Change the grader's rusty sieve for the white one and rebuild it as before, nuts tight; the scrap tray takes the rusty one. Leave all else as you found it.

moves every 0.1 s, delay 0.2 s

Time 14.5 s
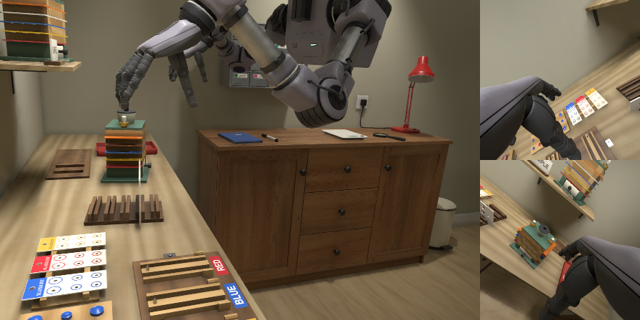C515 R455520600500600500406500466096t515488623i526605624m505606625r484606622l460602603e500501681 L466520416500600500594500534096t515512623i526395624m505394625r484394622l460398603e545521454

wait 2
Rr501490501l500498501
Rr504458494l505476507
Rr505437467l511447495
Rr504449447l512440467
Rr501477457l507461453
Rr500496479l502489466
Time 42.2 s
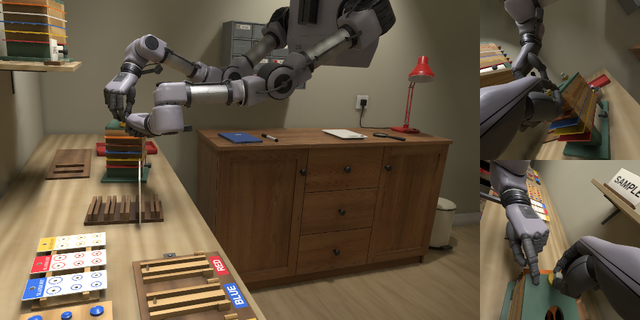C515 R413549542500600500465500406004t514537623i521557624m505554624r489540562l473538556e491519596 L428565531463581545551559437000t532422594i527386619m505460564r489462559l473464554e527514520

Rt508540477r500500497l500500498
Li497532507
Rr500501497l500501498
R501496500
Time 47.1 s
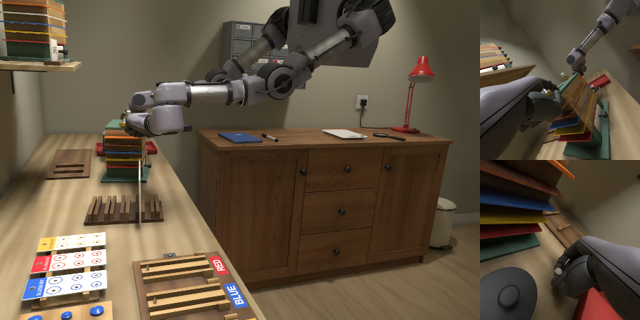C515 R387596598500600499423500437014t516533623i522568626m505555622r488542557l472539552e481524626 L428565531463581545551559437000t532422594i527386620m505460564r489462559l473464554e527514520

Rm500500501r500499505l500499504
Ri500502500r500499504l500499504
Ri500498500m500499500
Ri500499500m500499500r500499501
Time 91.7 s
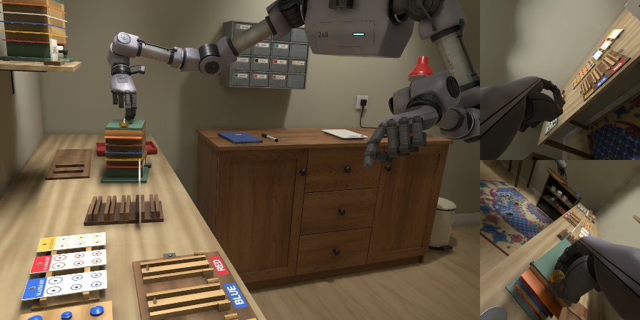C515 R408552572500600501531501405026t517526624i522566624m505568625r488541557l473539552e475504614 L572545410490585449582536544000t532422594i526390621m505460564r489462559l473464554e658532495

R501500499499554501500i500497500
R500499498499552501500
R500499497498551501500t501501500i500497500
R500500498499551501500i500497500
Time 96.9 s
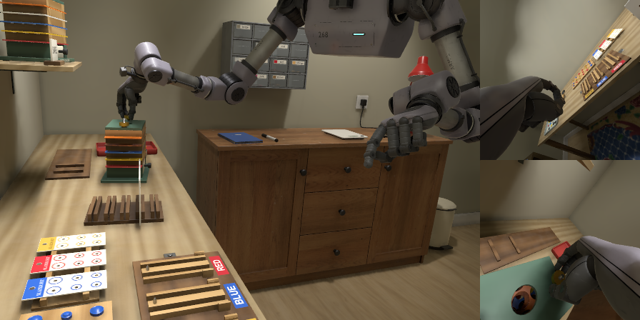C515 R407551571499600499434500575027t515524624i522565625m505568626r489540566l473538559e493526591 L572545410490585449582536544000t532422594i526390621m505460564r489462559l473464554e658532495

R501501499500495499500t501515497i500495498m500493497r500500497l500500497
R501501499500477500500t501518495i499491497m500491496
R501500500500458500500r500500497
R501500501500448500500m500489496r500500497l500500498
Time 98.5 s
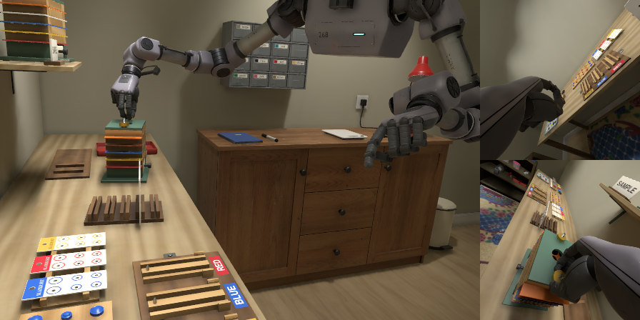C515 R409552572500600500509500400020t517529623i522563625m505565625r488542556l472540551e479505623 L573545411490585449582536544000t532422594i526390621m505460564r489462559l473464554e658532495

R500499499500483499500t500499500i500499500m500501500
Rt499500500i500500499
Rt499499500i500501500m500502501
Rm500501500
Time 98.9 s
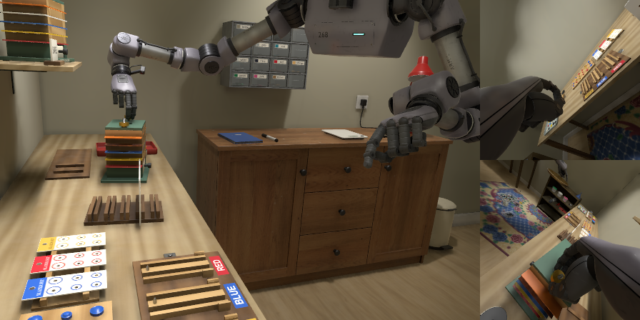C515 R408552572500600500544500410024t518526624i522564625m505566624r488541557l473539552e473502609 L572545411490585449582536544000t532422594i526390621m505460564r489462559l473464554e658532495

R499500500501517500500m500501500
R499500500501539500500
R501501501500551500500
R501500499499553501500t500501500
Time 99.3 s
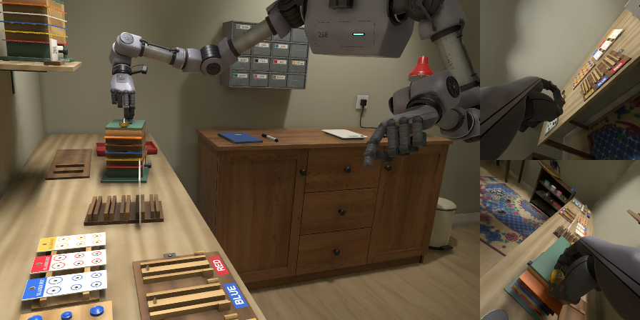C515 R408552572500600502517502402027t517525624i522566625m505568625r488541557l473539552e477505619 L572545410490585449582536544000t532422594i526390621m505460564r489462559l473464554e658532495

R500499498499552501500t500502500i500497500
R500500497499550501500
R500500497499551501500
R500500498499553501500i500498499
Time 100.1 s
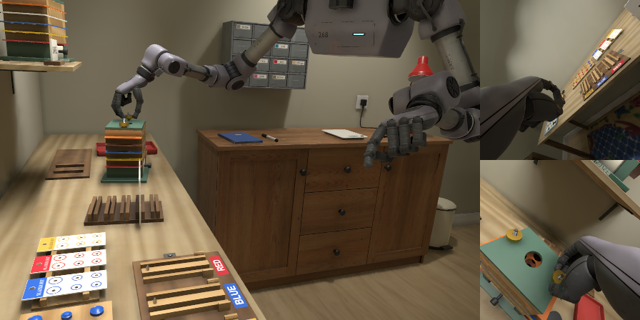C515 R408551571500600499401500484025t517526624i522564624m505568625r488541557l473539552e496521625 L572545411490585449582536544000t532422594i526390621m505460564r489462559l473464554e658532495

R499500500501555500500t499499500i500503501m500498500r500499509l500499507
R499500500502556500500m500496500
R500500499502544499500t499498501i500503501
R501500499502523499500t499501500i500500501m500501500
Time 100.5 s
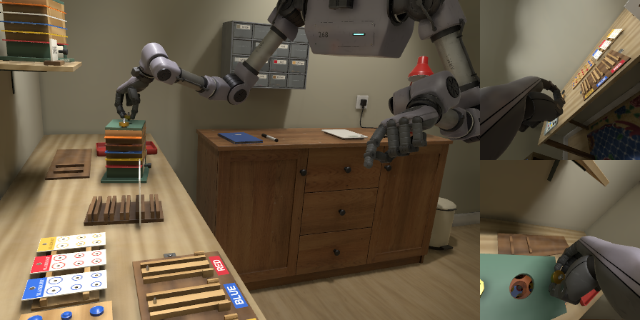C515 R407551572499600499427500568027t516525624i522566625m505566625r489540565l473538558e495527597 L572545410490585449582536544000t532422594i526390621m505460564r489462559l473464554e658532495

Rt500508499i500496500m500497499r500500499l500500499
Rt501514497i499493498m500494497r500500497l500500497
R501500499500489500500
R500500499500469500500t501512497i499493498m500492498r500500497l500500498
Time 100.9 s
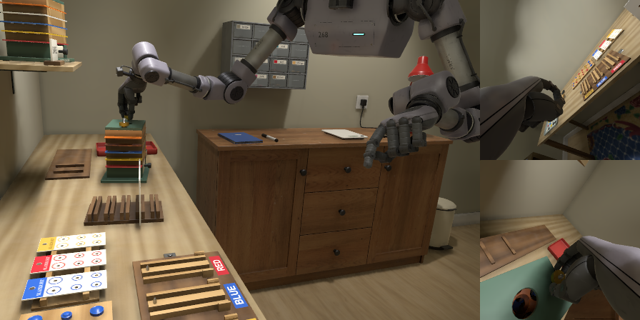C515 R407551572500600500435500576024t515528624i522565626m505567625r489540564l473538558e493525590 L572545411490585449582536544000t532422594i526390621m505460564r489462559l473464554e658532495

R501500500500453500500m500491498r500500497l500500498
R501499501500446500500t500512497m500491498l500500498
R501499501500444499500m500492497r500500497l500500498
R501499501500444499500t499513496l500501498
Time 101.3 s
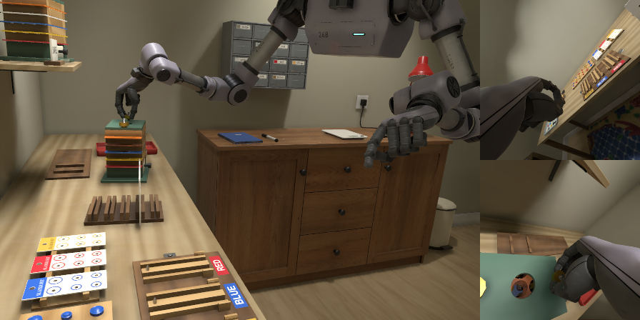C515 R407551571500600500403500526020t517529624i522562625m505565625r489540561l473538555e497527609 L572545410490586449582536544000t532422594i526390621m505460564r489462559l473464554e658532495

R501498501499445500500t498514496r500501497l500501498
R501498502499446500500
R500498502499445499500
R499498502499448499500r500501499l500501499
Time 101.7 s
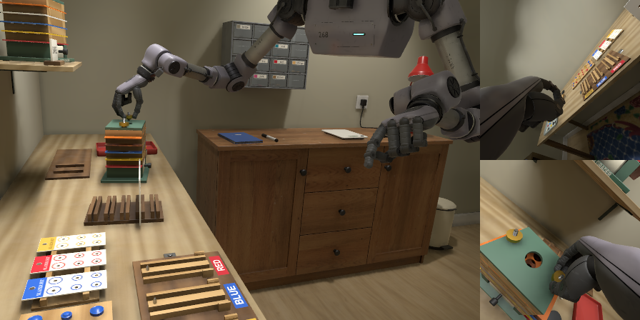C515 R408551571500600501416501446020t516529624i522562625m505565625r488541557l473539552e493513634 L573545411490586449582536544000t532422594i526390621m505460564r489462559l473464554e658532495

R499498503499449499500
R498497503499448500500
R498497502499447500500
R497497502499445500500
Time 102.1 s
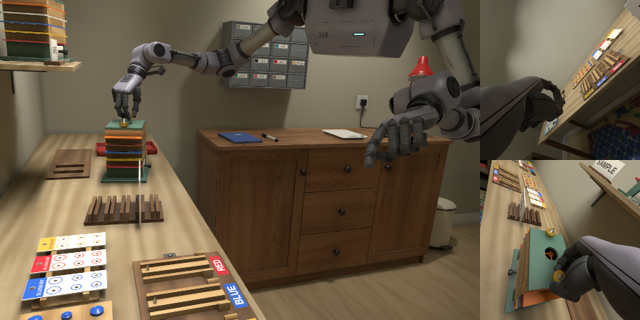C515 R409551572500600501477501403020t516529624i522563625m505565625r488542556l472540552e484505632 L573545410490585449582536544000t532422594i526390621m505460564r489462559l473464554e658532495

R498497500499449499500
R499496499500469499500t497512496m500491497r500501499l500501499
hold
R499497499500498500500
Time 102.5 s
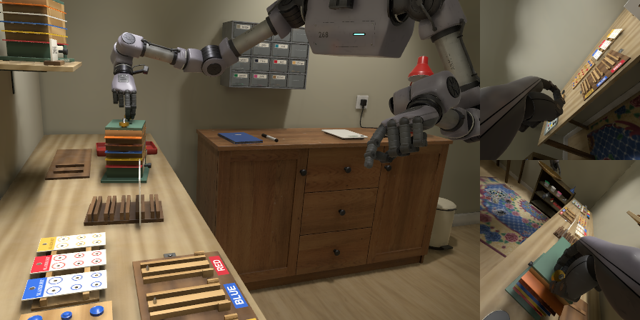C515 R408551573500600500542500409020t516529624i522563625m505566625r488542556l472540551e473503611 L572545411490585449582536544000t532422594i526390621m505460564r489462559l473464554e658532495

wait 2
R498498498
R498499498t499510497i500497499m500494497
R498499498t500504499i500499500m500498499
Rt500499500i500501500m500501500
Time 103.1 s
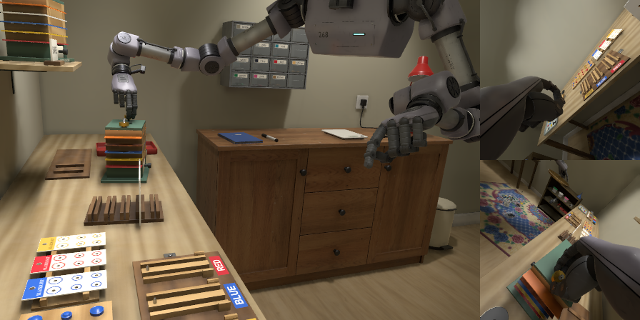C515 R409551573500600500544500410021t516528624i522562625m505565625r488543556l472541551e473502609 L573545411490585449582536544000t532422594i526390621m505460564r489462559l473464554e658532495

hold
Ri500501500m500501500
Rt499500500i500501500m500502500
Rt499498500i500503500m500504500
R500500500t499496500i500505500m500504500
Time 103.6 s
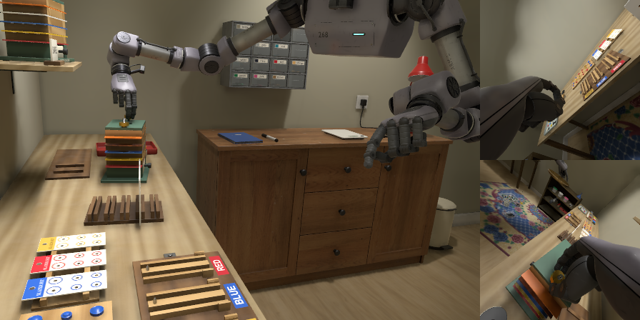C515 R408551572500600500544500410026t515526624i522565625m505568625r488543556l472541551e473502609 L572545411490585449582536544000t532422594i526390621m505460564r489462559l473464554e658532495

hold
Ri500503500r500499502l500499501
Ri500502500r500499505l500499504
Ri500502500r500499505l500499504
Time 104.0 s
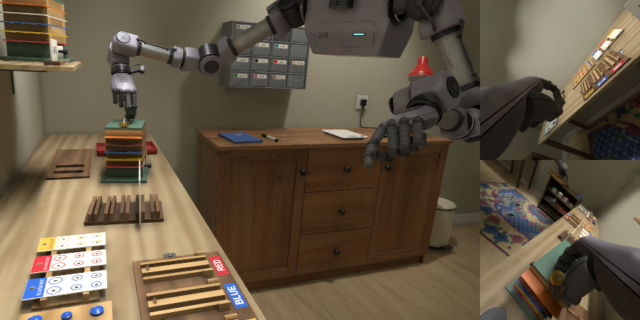C515 R408551572500600500544500410033t515522624i522569625m505571625r488543556l472540551e473502609 L572545411490585449582536544000t532422594i526390621m505460564r489462559l473464554e658532495

R500500500r500499505l500499505
Rr500499505l500499504
Rr500499504l500499504
R500500500500504500500t500501500i500499500m500499500r500499504l500499503
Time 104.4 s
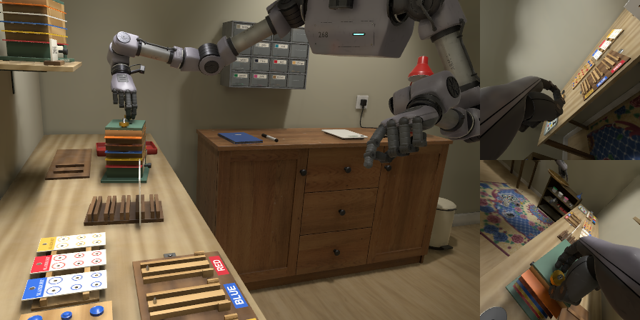C515 R408551572500600500544500410034t515522624i523571625m505571625r489541563l473539557e473502609 L572545411490585449582536544000t532422594i526390621m505460564r489462559l473464554e658532495

R499501500501523500500t500503500r500499502
R499501501501544500500t501508499i500497500m500497499r500500499l500500499
R501501500500552500500t501500500i500501500m500501500r500499500l500499500
R502500498499553501500t500505500i500498500m500497500r500500499
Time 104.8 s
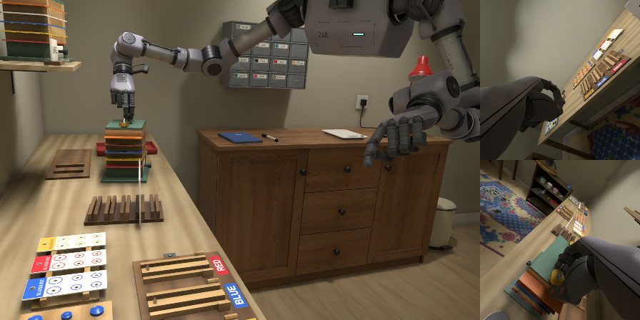C515 R408551573500600502512502401030t515525624i523570625m505570625r489540566l473538559e478505621 L572545410490585449582536544000t532422594i526390621m505460564r489462559l473464554e658532495

R501499496499552501500t500497501i500500501m500500501r500500501l500500501
R501499497498550501500
R500500497499552501500
R499501498499554501500t500499500
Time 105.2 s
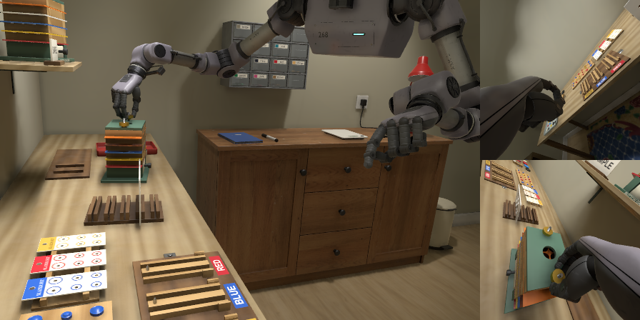C515 R408551572501600501432501427030t515525625i522569626m505569625r489540566l473538559e488507637 L572545411490585449582536544000t532422594i526390621m505460564r489462559l473464554e658532495

R499500498500555501500i500500499
R499500499500556501500
R499500499501557501500
R499500499501557501500t500501500m500499500
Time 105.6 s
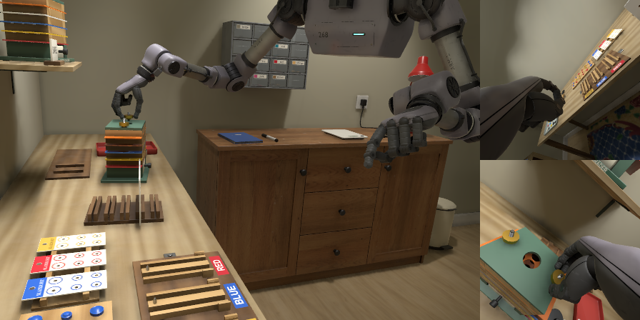C515 R408551572501600499401501489030t515524625i522569625m505569625r489540566l473538560e496522623 L572545411490585449582536544000t532422594i526390621m505460564r489462559l473464554e658532495

R499500499501556500500t500505500i500496500m500495500
R499500500502554500500t500506500
R500499499502539500500i500496500m500495500
R500499498501516500500t501504499i500501500m500499499
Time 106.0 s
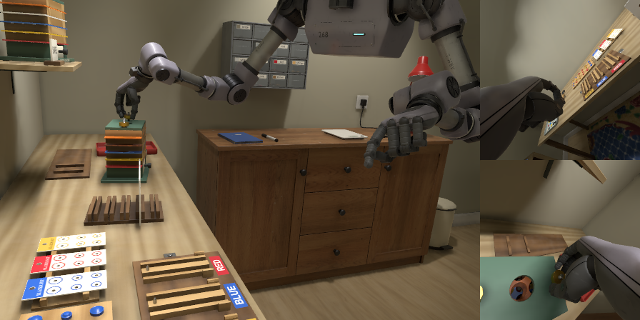C515 R407551572500600499425501567026t514525625i522566625m505566626r489540566l473538560e494527595 L572545411490585449582536544000t532422594i526390621m505460564r489462559l473464554e658532495

R500500501501503499500t501507498i500498499m500494497r500500499l500500499
R501500500501498499500t501513496i500495498m500491496r500500497l500500497
R501500499500486500500i500495499m500492497
R501499500500469500500t500510498i500497500m500493498r500500497
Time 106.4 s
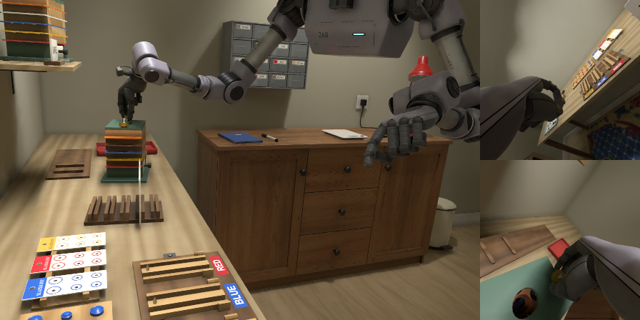C515 R407551572500600500434500576022t516528624i522565624m505566625r489540565l473538558e493525590 L572545410490585449582536544000t532422594i526390621m505460564r489462559l473464554e658532495

R501499500500458500500t500509498r500500497l500500498
R500499500500455500500t499511497i500496499m500492497l500500498
R501498500500453500500t499513497r500500497l500500498
R501498500499454500500t500515496i500496499m500491497l500500498
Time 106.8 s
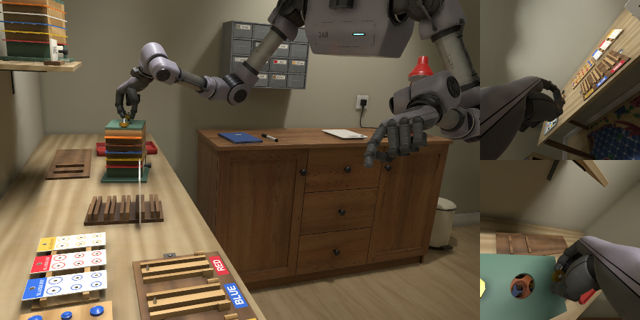C515 R407551571500600500404500529022t516528624i522564625m505565626r489540561l473538555e497527607 L573545410490586449582536544000t532422594i526390621m505460564r489462559l473464554e658532495

R500498501499454500500r500501497l500501498
R500497501499452500500l500501498
R500497501499453499500m500491496r500501498l500501498
R499497501499455499500
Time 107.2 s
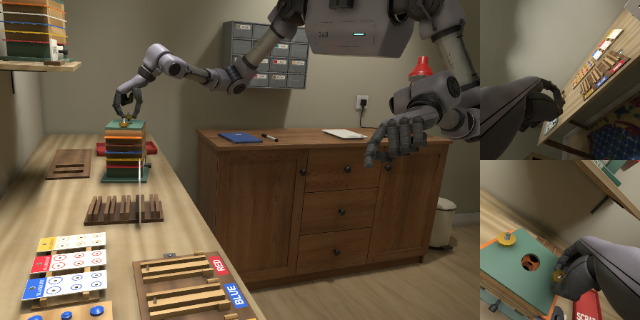C515 R408551571500600501412500453021t515529624i522564625m505566626r488541558l473539553e494517631 L573545411490586449582536544000t532422594i526390621m505460564r489462559l473464554e658532495

R499496500499468500500
R499496500499486501500r500501499l500501499
hold
R498497500
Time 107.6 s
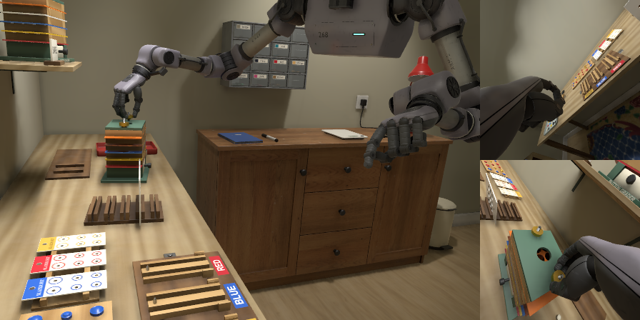C515 R409551572500600501436500424021t515529625i522564625m505565626r488542556l472540551e489507638 L573545411490585449582536544000t532422594i526390621m505460564r489462559l473464554e658532495

hold
R498498500
R498500500t499513496m500492497r500501500
Rt500506499i500498500m500496499
Rt500501500i500501500m500501500r500499500
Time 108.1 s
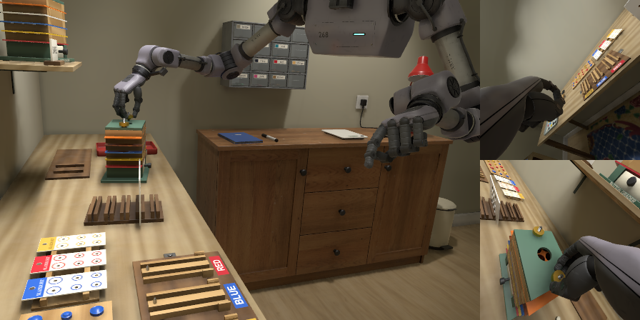C515 R408551572500600500435500424021t515528625i522564625m505565625r488543556l472540551e489507638 L573545411490585449582536544000t532422594i526390621m505460564r489462559l473464554e658532495

R499500500t500499500r500499500
Ri500502500m500501500
Rm500502500
Rt500499499i500503500m500503500
Rt499495499i501505500m500505500r500500502l500499501
Rr500499505l500499504
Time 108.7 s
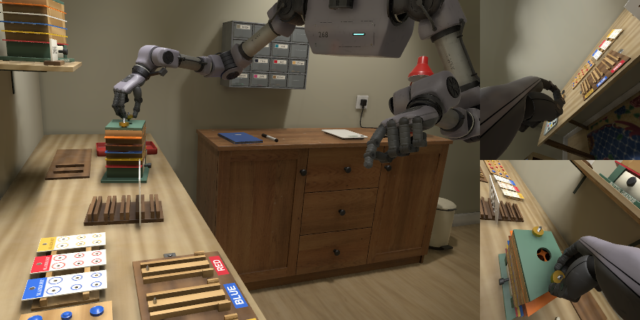C515 R408551572499600500435500424027t516525625i522566625m505568626r488542556l472540551e489507638 L572545411490585449582536544000t532422594i526390621m505460564r489462559l473464554e658532495

Ri500503500r500498506l500499504
Rt499500500r500498506l500499505
Rt500501500i500501500r500499505l500499504
Rl500499504
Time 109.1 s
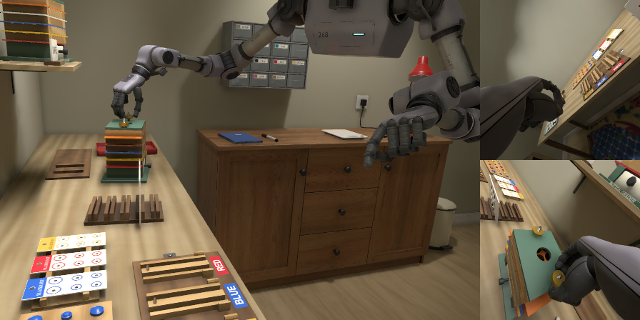C515 R408551572499600500435500424035t515521624i523570625m505571626r489540562l473539555e489507638 L572545411490585449582536544000t532422594i526390621m505460564r489462559l473464554e658532495

Rr500500502
hold
Rm500499499
R500500500500514499500i500501500
R499500499500533499500t500505500i500498500m500497499
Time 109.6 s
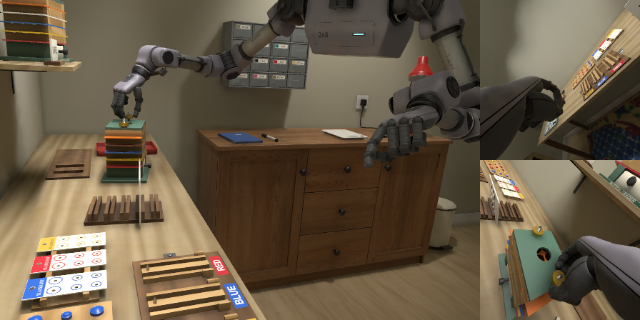C515 R408551572500600500435500424034t515522624i523571625m505571626r489540566l473538559e489507638 L572545411490585449582536544000t532422594i526390621m505460564r489462559l473464554e658532495

R500501499500543500500t500501500i500499500m500499500
R500500499500546501500t500502500
R499500499501547501500t500499501i500501501m500501501
R498500499501547501500t500501500i500500501m500500501
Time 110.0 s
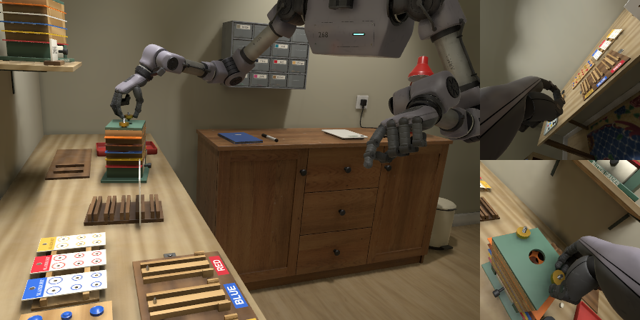C515 R408551572501600499404500471031t515524624i523570625m505569625r489540566l473538559e495518629 L572545411490585449582536544000t532422594i526390621m505460564r489462559l473464554e658532495

R499500499501547500500t501508498i500496499m500496499r500500499l500500499
R500500500501546500500t500501500i500498500m500499500r500500501l500500501
R499500500501546500500i500496500m500497500
R499500499501546500500i500496500m500501500r500500501l500500501
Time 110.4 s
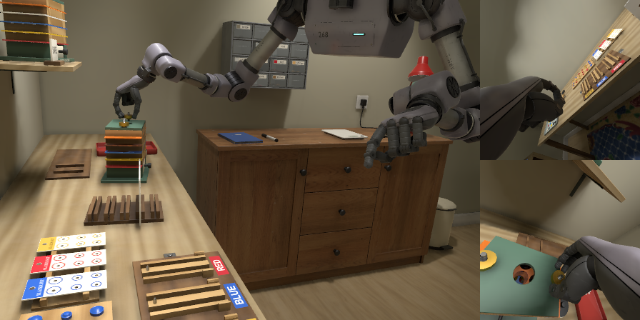C515 R407551572500600499405501532027t515527624i522568625m505568625r489540565l473538559e496527605 L572545411490585449582536544000t532422594i526390621m505460564r489462559l473464554e658532495

R499499499501532500500i500497500m500499500
Rt501507499i500497499m500497499r500500499l500500499
Rt501513497i500495499m500493498r500500497l500500497
R501501500501499500500t501516496i500494498m500492498
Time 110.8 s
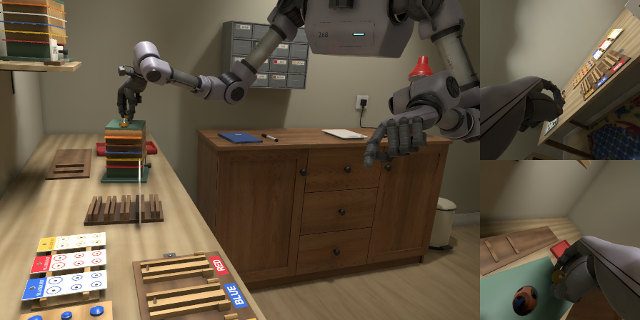C515 R407551571500600499435500576027t515525624i522565625m505568625r489540566l473538560e493525590 L572545410490585449582536544000t532422594i526390621m505460564r489462559l473464554e658532495

R501500500501486500500m500493498r500500497l500500497
R501500500500469500500t501514496i499493498m500492497r500500497l500500498
R501500500500458500500r500500497l500500498
R501499500500454500500r500500497l500500498
